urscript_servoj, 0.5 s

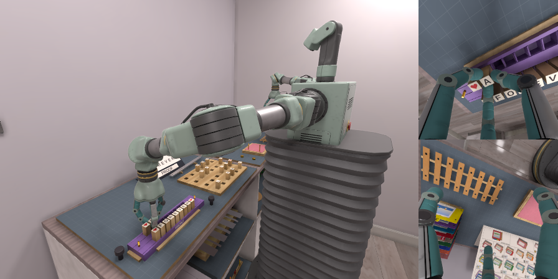R joints 113 64 -108 49 -127 123 31, 471 -641 279, 0 0 -100, 0 100 0, 142, tips 0 -82 147, 71 41 147, -71 41 147. L joints 97 86 -118 91 -116 84 -100, 357 593 67, -1 3 -100, 14 -99 -3, 16, tips 0 13 146, 15 -9 146, -14 -8 146. Torso joints 383. Base. Camera -131 872 492, 62 -73 -28, -77 -64 -2
servoj([1.9736, 1.1223, -1.8766, 0.8477, -2.2215, 2.1394, 0.5388]) # right
rq_move(0) # right
set_thumb([0.000, -0.082, 0.147]) # right
set_index([0.071, 0.041, 0.147]) # right
set_middle([-0.071, 0.041, 0.147]) # right
servoj([1.7005, 1.4993, -2.0526, 1.5895, -2.0193, 1.4596, -1.7492]) # left
rq_move(227) # left
set_thumb([0.000, 0.013, 0.146]) # left
set_index([0.015, -0.009, 0.146]) # left
set_middle([-0.014, -0.008, 0.146]) # left
set_torso([0.383])
set_base([0.000, 0.000, 0.0000])

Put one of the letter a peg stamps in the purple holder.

servoj([1.7454, 1.5205, -2.0202, 1.6236, -2.0654, 1.5575, -1.7752]) # left
rq_move(207) # left
set_thumb([0.000, 0.022, 0.146]) # left
set_index([0.022, -0.013, 0.146]) # left
set_middle([-0.021, -0.012, 0.147]) # left
